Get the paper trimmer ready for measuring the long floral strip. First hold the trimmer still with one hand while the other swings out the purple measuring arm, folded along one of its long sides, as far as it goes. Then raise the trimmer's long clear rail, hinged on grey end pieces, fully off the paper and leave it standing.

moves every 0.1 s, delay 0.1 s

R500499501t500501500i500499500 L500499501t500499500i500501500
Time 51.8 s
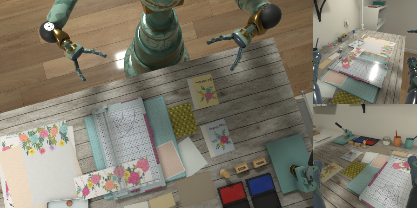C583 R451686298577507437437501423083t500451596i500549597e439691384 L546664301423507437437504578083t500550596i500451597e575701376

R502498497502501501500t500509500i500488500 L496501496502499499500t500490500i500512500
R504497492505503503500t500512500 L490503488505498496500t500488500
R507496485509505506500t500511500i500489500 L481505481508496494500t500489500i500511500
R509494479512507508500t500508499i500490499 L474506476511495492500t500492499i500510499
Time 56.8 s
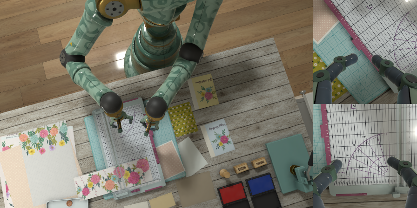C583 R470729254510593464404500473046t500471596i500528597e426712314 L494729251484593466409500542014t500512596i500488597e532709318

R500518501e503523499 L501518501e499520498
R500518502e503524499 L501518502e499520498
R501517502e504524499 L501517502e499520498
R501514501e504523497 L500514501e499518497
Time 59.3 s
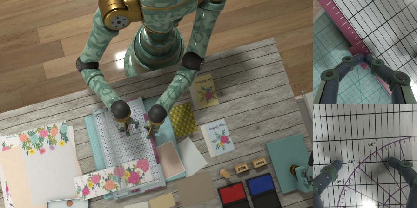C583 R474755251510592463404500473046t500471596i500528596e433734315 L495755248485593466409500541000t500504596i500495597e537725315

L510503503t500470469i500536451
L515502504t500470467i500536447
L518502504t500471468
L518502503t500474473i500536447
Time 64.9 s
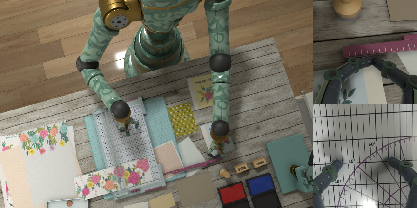C583 R474755251510592463404500473046t500471597i500528597e433734315 L564757221507573432401500489000t500510592i500504591e562723314

Lt500477481i500524467
Lt500484488i500520479
Lt500490494i500513489
Rt500501501i500500502 Lt500498499i500504498
Lt500506502i500494504
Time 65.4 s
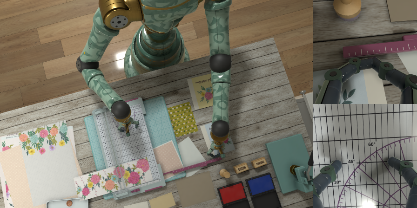C583 R474755251510592463404499473046t500471596i500528596e433734315 L564757221507573432401500489000t500510591i500505590e562723314

Lt500506503i500492505
Lt500505502i500493504
Lt500490495i500511491
Lt500475483i500527469
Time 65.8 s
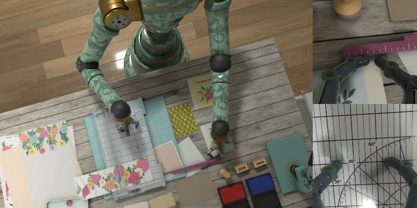C583 R474755251510592463404499473046t500471596i500528597e433734315 L564757221507573432401500489005t500516594i500500594e562723314

Lt500469473i500530452
Lt500475479i500526464
Lt500481487i500522476
Lt500488493i500516486
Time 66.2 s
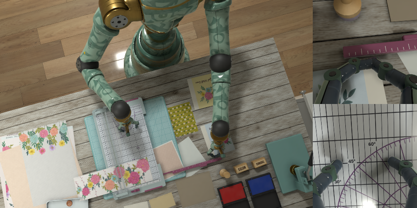C583 R474755251510592463404499473046t500471596i500528597e433734315 L564757221507573432401500489000t500509591i500504590e562723314

Lt500495498i500508495
Lt500502501i500498502
Ri500500501 Lt500507502i500493505
Lt500506502
Lt500495498i500506496
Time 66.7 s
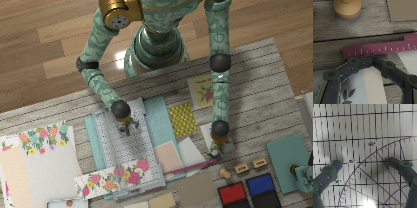C583 R474755251510592463404499473046t500471596i500528597e433734315 L564757221507573432401500489000t500512593i500502592e562723314

Lt500478486i500525474
Lt500469473i500530452
Lt500475478i500526462
Lt500481486i500522475
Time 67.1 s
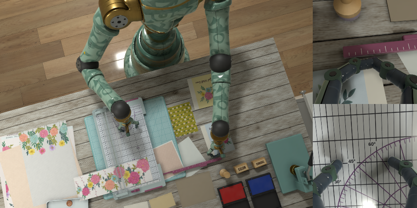C583 R474755251510592463404499473046t500471596i500528597e433734315 L564757221507573432401500489000t500509591i500505590e562723314

Lt500488493i500516486
Lt500495498i500508495
R499500501 L500495504t500502501i500498502
R496491503500500502500 L499488511501500501500t500506502i500492505
R489482508499500503500 L498478522502500501500t500509504i500488507e515513514
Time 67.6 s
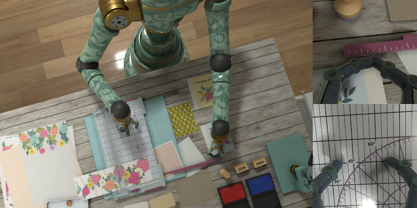C583 R473754251509593463404499473045t500472597i500528597e433734315 L564756222507573433401500489000t500512593i500503591e563723314

R479477515499500504500i500500499 L497469535504500500500t500520506i500472510
R471481520499500505500t500505500i500497499 L496466543505501500500t500531504i500456504
R467489523498500506500i500496499 L496466545504500501500t500532499i500456498
R466495525498500506500t500505500i500495500 L496468545504500501500
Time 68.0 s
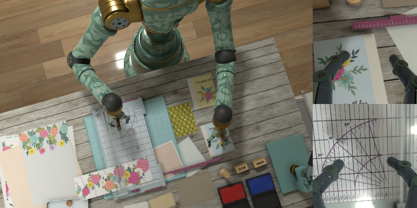C583 R463747257503592462404492473042t500474597i500527597e426730318 L562743237507577437401500490056t500537599i500471602e570730322

R468500527499500506500t500504500i500495500 L496470546505500501500t500509497i500485496
R475502526499500505500t500502500i500499500 L497474541504500500500e511502509
R483504521499500504500t500512497i500483496 L497481531503500500500i500499500
R491503513t500502500i500498500 L499489519t500499500
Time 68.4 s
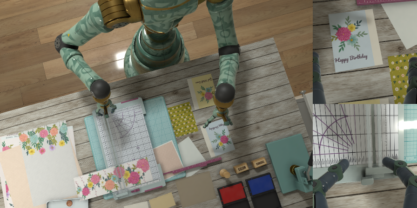C583 R450747268496591460405484473033t500479597i500523597e415725332 L560731256506581442401500490083t500552596i500448596e575733328

R497501506t500499500 L500495508501500501500i500502500
Ri500505501
Li500501500
hold
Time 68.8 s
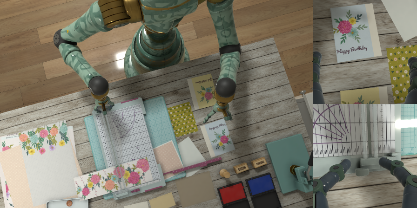C583 R449748270495591460405483473029t500480596i500520597e414725336 L560729259506582443401499489083t500551596i500451597e576733329

R500504506 Lt500499501
R498511514500501500500 Li500501500
R498514515 Lt500499500
R499512508500501501500
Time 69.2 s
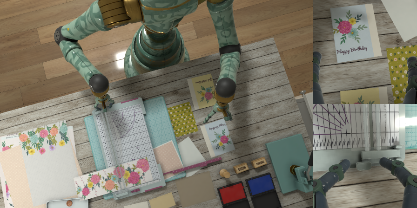C583 R448751273495591460405483474029t500480596i500520597e414726339 L560729259506582443401500490083t500550597i500451597e575733329

R500507502
R500503500
hold
hold
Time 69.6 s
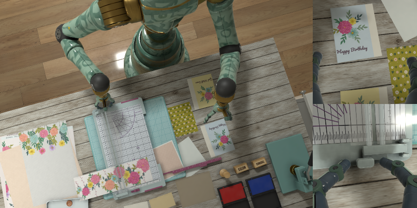C583 R448754274494591460405482474029t500480596i500520597e415727342 L560729259506582443401499490083t500550596i500451597e575733329

Rt500505500i500490500
hold
Rt500505500i500495500
Rt500505500i500496500
Rt500505500i500500499
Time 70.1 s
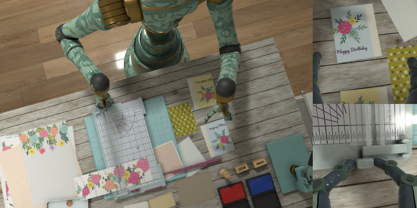C583 R448754274494591460405482474018t500485596i500514597e415727342 L560729258506582443401500490083t500550596i500451597e575733329

Rt500502499i500494498
Rt500506497i500488495
Rt500509495i500482492
R500498501500500497500t500509496i500483493
R500496501501500493500
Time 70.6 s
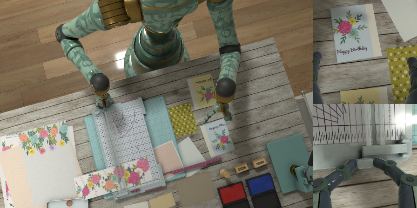C583 R448754274494591460405482474014t500487596i500512596e415727342 L560729258506582443401500490083t500550596i500451597e575733329

R499494501503500488500t500509497
R498492501504500484500
R497491500504500482500
R496491500505500482500
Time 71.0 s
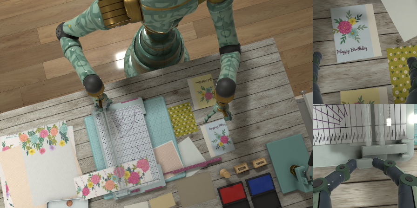C583 R447752274509593463403500474013t500487596i500512596e415727344 L560729259506582443401500490083t500550596i500451597e575733329

R496492500505499482500e500500500
R495492500505499481500
R495492500505500481500
R494493500505500482500
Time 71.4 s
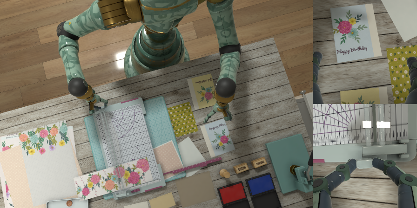C583 R446749273536589471408529475013t500487596i500512596e416728345 L560729259506582443401500490083t500550596i500451597e576733329

R494494500504500482500
R494495499505500482500
R493495499505500482500
R492495499505500481500
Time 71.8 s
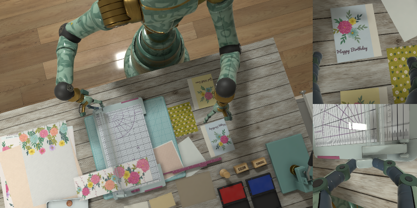C583 R443746273559577477419555478013t500487596i500512596e417730344 L560729259506582443401500489083t500550596i500451597e576733329

R493496499505500481500
R493497499505500482500
R492497499504500482500
R492498499504500482500
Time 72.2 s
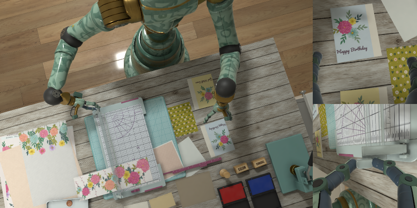C583 R440745272579559482438577484013t500487596i500511596e418731341 L560729259506582443401500490083t500550596i500451597e575733329

R493498500505500482500
R493499500505500482500
R492500499505500481500e498497488
R492500499505499481500e496494488
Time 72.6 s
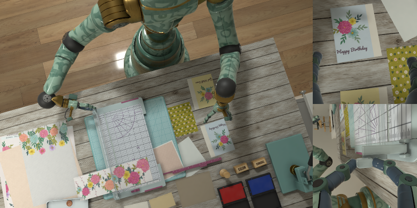C583 R437744271592536486462592490013t500487596i500512597e420732336 L560729258506582443401500490083t500550596i500451597e576733329

R492501499505500482500e497494487
R493501499504500482500e501497486
R494501500504500484500e505500485
R496501500503500488500
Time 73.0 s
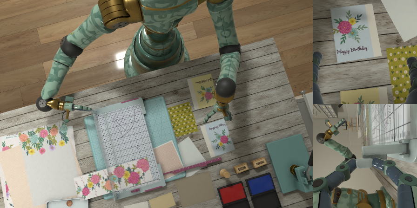C583 R434744270599509488490599497013t500487596i500512597e419730331 L560729259506582443401499490083t500550596i500451597e576734329

R498500501502500493500
R499499501501500497500
hold
hold
